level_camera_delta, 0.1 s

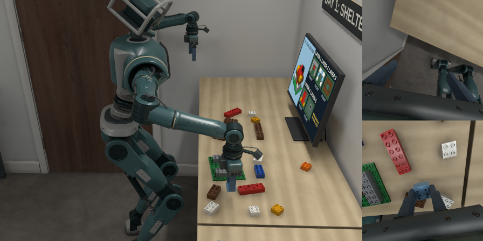R 167 865 1131, 1 100 -1, 8 -1 -100, 31. L 55 732 2143, 1 100 0, 13 0 -99, 110. Base. Camera 934, 0 47 88, 100 1 0

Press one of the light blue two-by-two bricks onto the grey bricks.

R502496546500501500469 L500500500 B500500500
